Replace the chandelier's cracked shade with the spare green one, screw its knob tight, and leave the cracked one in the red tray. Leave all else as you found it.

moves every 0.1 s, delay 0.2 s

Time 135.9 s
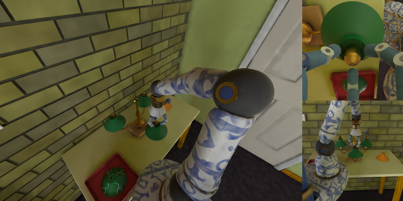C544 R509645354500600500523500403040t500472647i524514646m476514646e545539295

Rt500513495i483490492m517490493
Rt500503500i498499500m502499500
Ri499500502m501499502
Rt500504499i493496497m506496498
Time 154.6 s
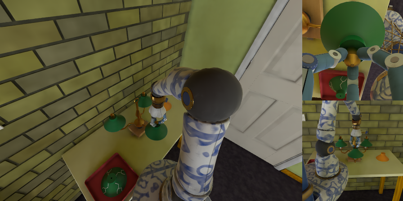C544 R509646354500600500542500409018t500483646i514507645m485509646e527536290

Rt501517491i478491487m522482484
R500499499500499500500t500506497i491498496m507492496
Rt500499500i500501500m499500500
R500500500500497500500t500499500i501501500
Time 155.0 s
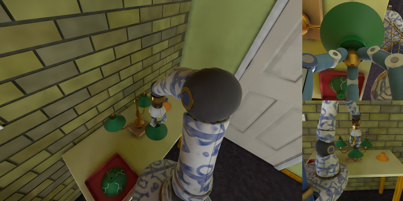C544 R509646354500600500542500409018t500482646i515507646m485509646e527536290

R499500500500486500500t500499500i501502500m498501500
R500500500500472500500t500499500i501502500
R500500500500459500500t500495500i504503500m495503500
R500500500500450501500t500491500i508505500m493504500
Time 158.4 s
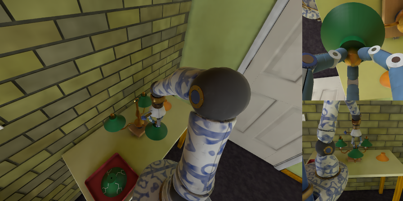C544 R509646354500600500487500599018t500483645i516508645m486509646e531536291

R500499500500515500500t500525485i468484476m530480475
R499499500500515500500t500526484i466485474m530478474
R499499500500515500500
R499499500500515500500i465487474m528477475
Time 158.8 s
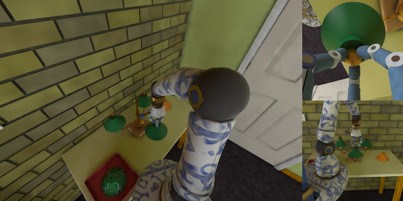C544 R509646354500600500508500600018t500483645i517505645m488511645e530536291

R499499500500515500500m527476475
R499499500500515500500i464489474
R499499500500515500500
R499499500500515500500i464490475m525475476
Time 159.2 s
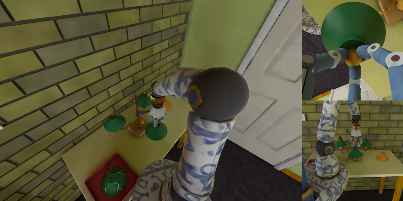C544 R510646354500600500526500596018t500484645i517505645m489511645e530536291

R499499500500514500500
R499499500501512500500
R499499500501511500500t501525485i463491475m524473476
R499499501500507500500
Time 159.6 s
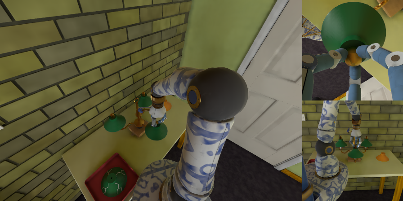C544 R509646354500600500546500589018t500484645i518505645m489512645e530536291

Rt501525485i463493475m523471476
hold
hold
R499499501500505500500t501525484i462494474m523470475
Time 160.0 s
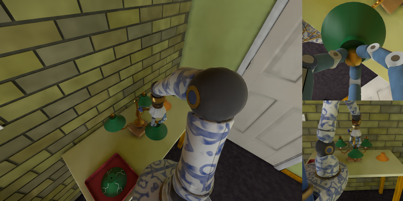C544 R509646354500600500550500586018t500484645i517505645m489512645e530536291

R499499501500508500500
R499499501500510500500
R499499500501510500500t501525484i461495474m523469474
R499499501501509500500
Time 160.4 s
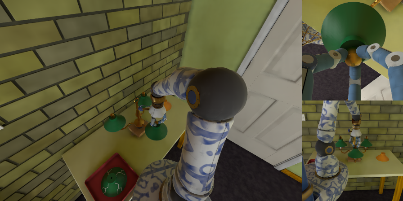C544 R509646354500600499557500582018t500484645i517505645m489512645e529536291

R500499501500508500500t501525484m523468473
R500499501500506500500t501525484i460495473m523467473
Rt501526484i460496473
Rt502526483m523466472
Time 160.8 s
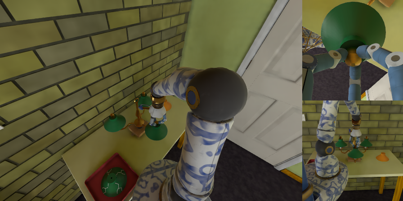C544 R509646354500600500565500576018t500483645i517505645m489512645e529536291

R500499500t502526483m523466472
Rt501520489i468495480m521472479
Rt500507497i489498496m508492496
Rt500499500i501500500m500500501
Rt500499500m499500500
Rt500499500i501501500m498500500
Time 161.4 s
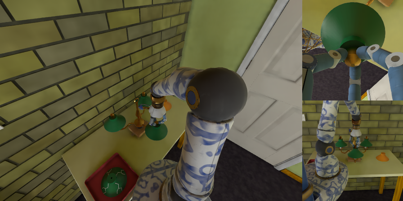C544 R509646354500600500565500576019t500483645i517505645m488513646e529536291

Rt500498500i501502500m498500499
Rt500494500i504504500m493502500
Rt500486500i510509500m485504499
Rt500483501i514511501m482506501
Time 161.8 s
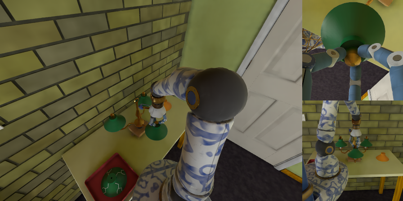C544 R509646354500600500566500575025t500479646i519507646m485514646e529536291

Rt500482501i515511501m482507501
Ri511508501
Rt500494500
hold
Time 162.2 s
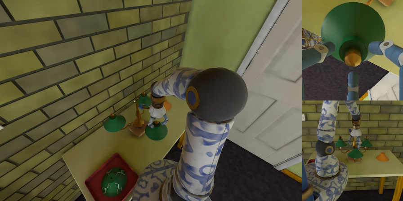C544 R509646354500600500566500575064t500459647i535519647m466521647e529536291

hold
R500499500
R500495500
R500489500
R500481500
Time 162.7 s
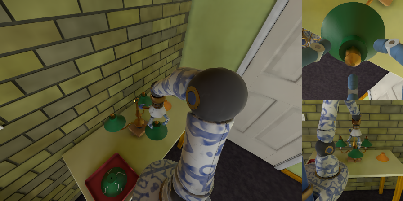C544 R509645354500600500566500575069t500457646i537521647m463522647e529536290

R500474500
R500466500
R500461500
R500463500
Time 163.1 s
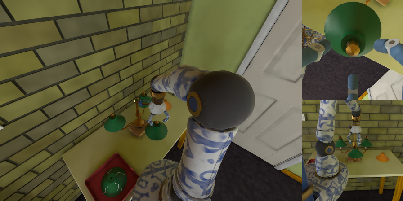C544 R509634354500600501566500575069t500457646i537521647m463522647e528535284

R500469501
R500477501
R500485500
R500493500
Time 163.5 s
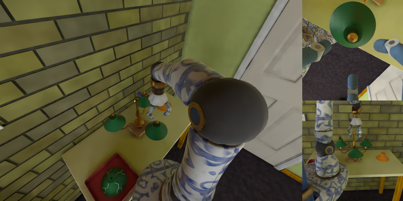C544 R509621354500600501566500575069t500457646i537521647m463522647e527534279

hold
hold
hold
hold
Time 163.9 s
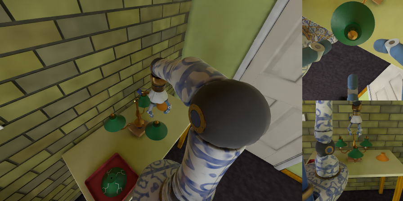C544 R509619354500600500566500575069t500457646i537521647m463522647e527534278

hold
hold
hold
hold
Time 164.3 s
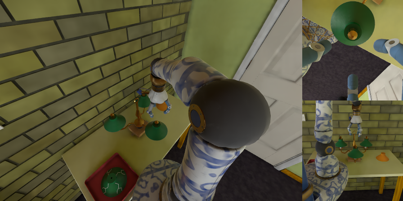C544 R509619354500600500566500575069t500457646i537521647m463522647e527534278

hold
hold
hold
hold
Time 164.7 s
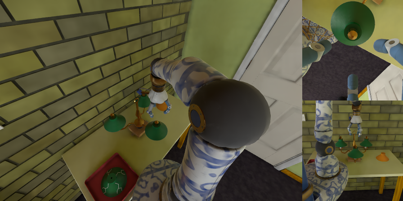C544 R509619354500600500566500575069t500457646i537521647m463522647e527534278

done
